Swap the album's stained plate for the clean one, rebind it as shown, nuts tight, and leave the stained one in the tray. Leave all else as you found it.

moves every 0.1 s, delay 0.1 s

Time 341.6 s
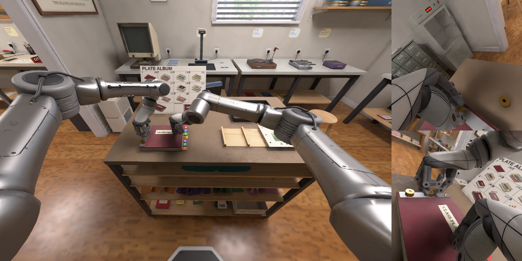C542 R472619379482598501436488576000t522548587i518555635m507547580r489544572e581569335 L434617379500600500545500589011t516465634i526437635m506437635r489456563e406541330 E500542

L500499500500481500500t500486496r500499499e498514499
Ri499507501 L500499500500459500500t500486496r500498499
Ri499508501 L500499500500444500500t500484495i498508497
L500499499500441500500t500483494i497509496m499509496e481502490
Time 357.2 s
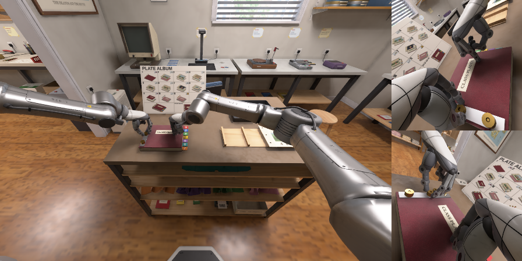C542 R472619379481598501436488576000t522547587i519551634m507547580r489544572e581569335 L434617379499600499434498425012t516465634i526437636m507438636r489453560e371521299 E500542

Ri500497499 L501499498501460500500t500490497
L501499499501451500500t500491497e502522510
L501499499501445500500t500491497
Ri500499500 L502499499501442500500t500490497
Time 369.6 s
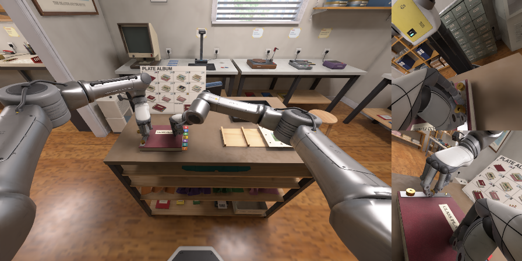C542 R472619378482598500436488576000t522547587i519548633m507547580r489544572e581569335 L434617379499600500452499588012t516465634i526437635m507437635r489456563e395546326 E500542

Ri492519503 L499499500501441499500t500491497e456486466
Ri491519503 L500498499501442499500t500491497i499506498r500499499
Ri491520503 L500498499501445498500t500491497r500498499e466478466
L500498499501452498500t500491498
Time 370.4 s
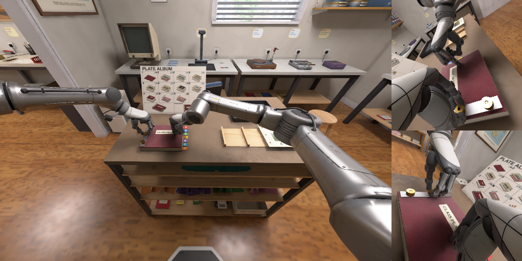C542 R472619379482598500436488576000t522547587i519551634m507547580r489544572e581570335 L434617379499600499407499463012t516465634i526437635m507437635r489453560e371531303 E500542

L499499500501473500500t500491497
L500499499501475500500t500491498e504481496
L501499498500477499500t499492498
L501499498500477499500t499492498
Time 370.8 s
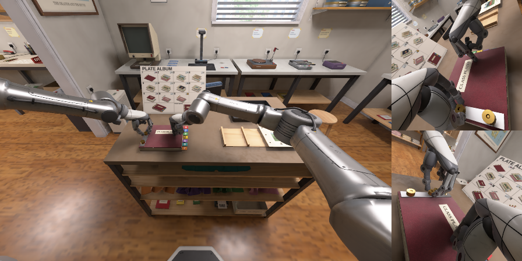C542 R472619379482598500436488576000t522547587i518552635m507547580r489544572e581570335 L433617379499600499428499431012t516465633i526437635m507436635r489453560e372520301 E500542

L501500498501470500500t499491497
L501499499501461500500t499492497
Ri492518503 L500499499501452500500t499492497e499523507
L501499499501446500500t499492498
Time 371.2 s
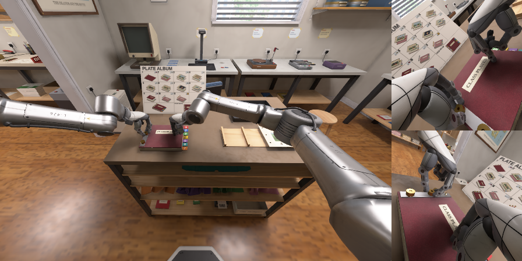C542 R472619379482598500436488576000t522547587i518552635m507547580r489544572e581569335 L434616379500600499463499407012t516464633i526437635m507436635r489453560e367529298 E500542

L501500500501443501500t499492498e523509530
L501500500500441501500t499492498
L501499500500441501500t499492498e540504540
L501500499499441501500t499491498
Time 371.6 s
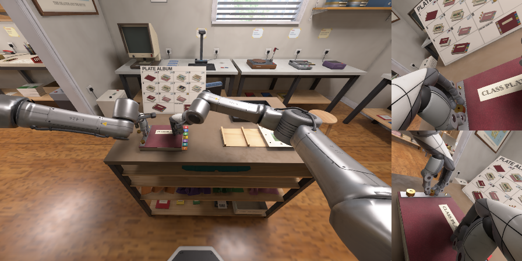C542 R472619379482598500436488576000t522548587i518554635m507547580r489544572e581569335 L434617379501600500541500409012t516465634i526437635m507436635r489453560e374534308 E500542

Ri493515502 L500500499499441502500t499491498e545504536
L501500499498441502500t499492498i499505499m500504499
Ri493514502 L501500499498458502500t500496499i499502500m500501500
L501500499t500500499i500499500m500499500
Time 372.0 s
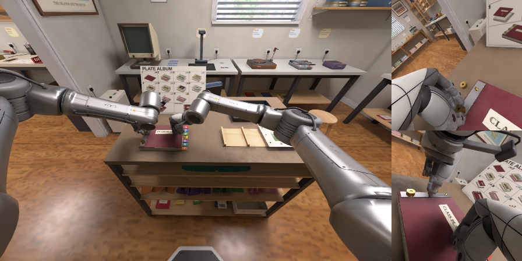C542 R472619379482598500436488576000t522548587i518554635m507547580r489544572e581569335 L433616379501600501595499470012t516465634i526437635m507437635r489453560e390536322 E500542

Ri493513502 L500499499499514501500t500501500
L500499499499540501500t500501500e478494485
Ri494513502 L500499499500554500500t500501500i500499499m500499499
L500499499500557499500t500502500i500498500m500498500e461494469
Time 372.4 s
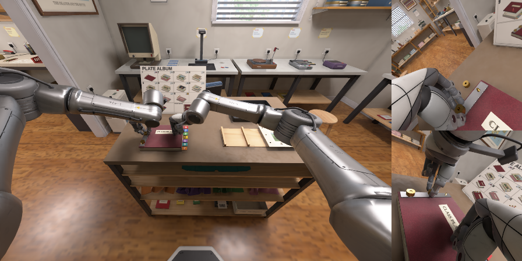C542 R472619378482598500436488576000t522548587i518553635m507547580r489544572e581569335 L433616379500600500592500461015t516467634i526436635m507435635r489453560e389535321 E500542

Ri494512502 L500500499500558499500t499506500i500493500m500493500r500501502
L500500499500558499500t499508500i499489500m500490500r500502505
L499500499500558499500t499506500i500491500m500492500r500501506e468497465
Ri494512502 L499499499501558499500t500502500r500501506
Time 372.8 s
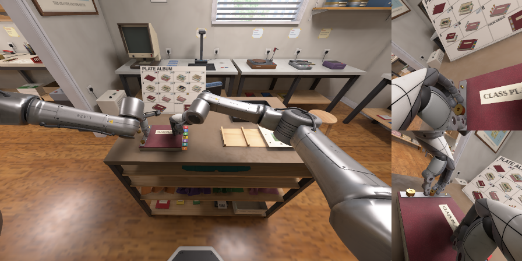C542 R472619379482598500436488576000t522548587i518553635m507547580r489544572e581570335 L434616379499600499535499406027t515472634i526429635m507428635r489454562e374534308 E500542

L500498499501554498500r500501505
Ri494511502 L500498499500549498500r500502504e497480489
L500498500500544498500r500501503
L500498502500535499500
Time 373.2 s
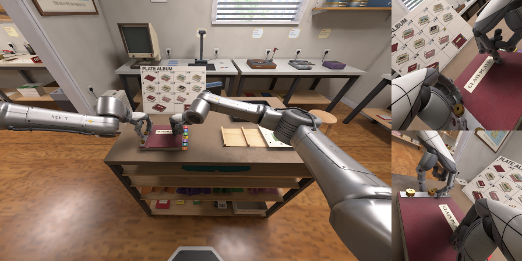C542 R472619379482598500436488576000t522548587i518553635m507547580r489544572e581570335 L434616378499600499459499409033t515474634i526424635m507424635r489456569e367529298 E500542

Ri495511502 L499498503500526499500r500500501e520473512
L499497502500522500500e509494508
Ri495510502 L501499500500524500500e496521505
L501500499499531500500
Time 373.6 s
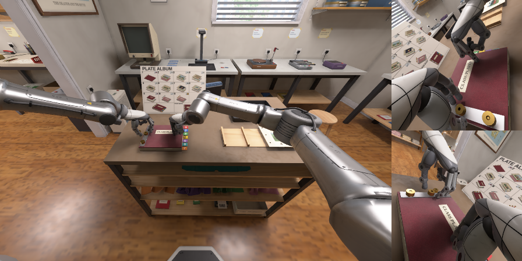C542 R472619379482598500436488576000t522548587i518553635m507547580r489544572e581570335 L433616379499600500425500434033t515474634i526424635m507424635r489456571e372519301 E500542

L500499499499538500500
L502498499499545500500
Ri495510502 L502499499499550500500e519532528
Ri495509502 L501501500499554500500
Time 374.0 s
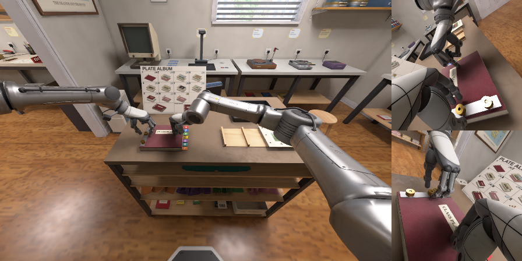C542 R472619379482598500436488576000t522548587i518553635m507547580r489544572e581569335 L434616379499600501402499480033t515474634i526424635m507424635r489456571e371534305 E500542

L501501500499557500500e539524539
L501502500499558500500
L501501500499558501500t500498500i499502500m500502500e549515537
L500501499499557502500t501496500i499504500m500504500
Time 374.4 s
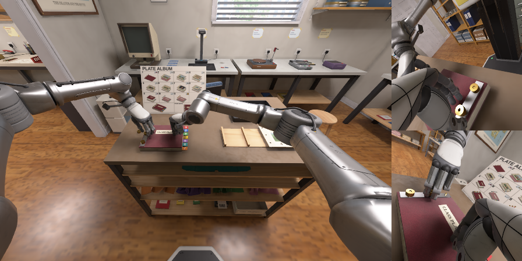C542 R472619379482598500436488576000t522548587i518553635m507547580r489544572e581569335 L434616379501600501412500547033t515474634i526424635m507424635r489456571e384543318 E500542

Ri496508502 L500500499499557503500e545507526
L500501500500557503500t501496500i500504500m500504500e540503522
L500501501500558503500i500504500m500504500e535493516
L500501500500558502500t500497500i500504500e528485512
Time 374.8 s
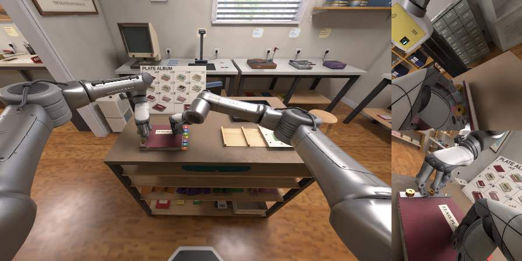C542 R472619379482598500436488576000t522548587i518553635m507547580r489544572e581569335 L434616379502600500474500596026t515470634i525428635m507428635r489456571e399546328 E500542

Ri496507502 L500500499500547502500t500497500i500504500m500504500e519484507
L500499500500525502500i500504500m500504500
L499499500500508502500t500502500i500504500
L499500500i500504500m500504500
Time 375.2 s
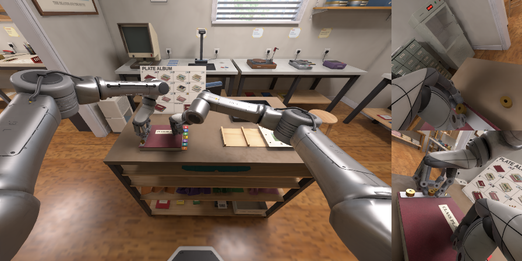C542 R472619379482598500436488576000t522548587i518554635m507547580r489544572e581569335 L434617379501600499545500589018t516468634i525433635m507433635r489456571e406540331 E500542

Ri497503501 Li500504500m500504500
Li500502500
Lt500498500i500501500m500499500e500509501
Ri497505501 Lt501493499i500502499m500501499r500500499e497516500
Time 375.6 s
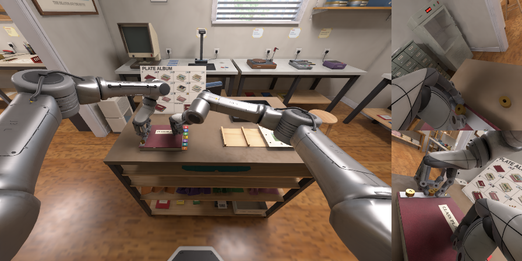C542 R472619379482598500436488576000t522548587i518553635m507547580r489544572e581569335 L434617379500600499546501589017t515470634i526436636m507437635r489456571e406540331 E500542

L500500500501493500500t501489498i499505498m500504498r500500497e496520501
L500500500501472500500t501489497
Ri497504501 L500499500500452500500t501490497i499507498m499506498r500500497
L500499499500442500500t500491497r500500497e488501495
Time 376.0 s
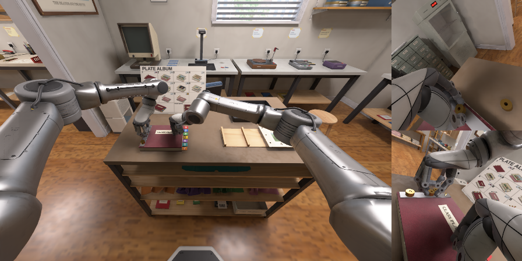C542 R472619379482598500436488576000t522548587i518553635m507547580r489544572e581570335 L434617379500600500531500595013t516466634i526437635m507437635r489456569e404546330 E500542

L500499499500441500500t500491498r500500497
Ri497503501 L500499499500440499500t500491498r500500497
L500499499500440499500t500490498r500499497e462496478
L499499499500440499500t500490497m500503499r500499497
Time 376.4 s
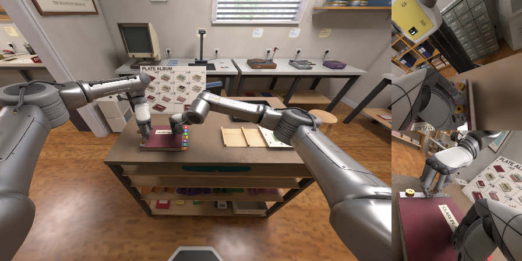C542 R472619379482598500436488576000t522548587i518553635m507547580r489544572e581569334 L434617379499600500450499587012t516466634i526438635m506439634r489456565e394546325 E500542

Ri498503500 L499499499500441499500t500490497r500499497e458486467
L500498499500442499500t500490497
Ri498502500 L500498499501446499500t500491497r500499498e468478467
L500498499501453499500t500491497
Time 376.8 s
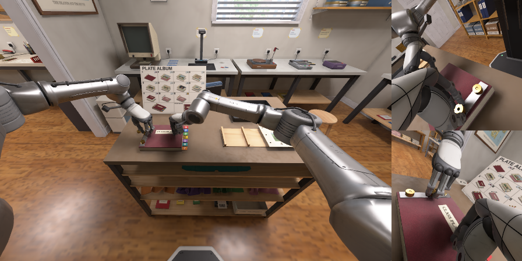C542 R472619379482598500436488576000t522548587i518553634m507547580r489544572e581569335 L434616379498600499402498521011t516466634i526438635m506438635r489455562e378540312 E500542

Ri498500500 L500499498501460499500t500491497r500498499
Ri499499500 L500499499501466499500t500491498e492478485
Ri499497499 L500499499501470499500t499492498
Ri499497499 L501500499501471500500t499492498
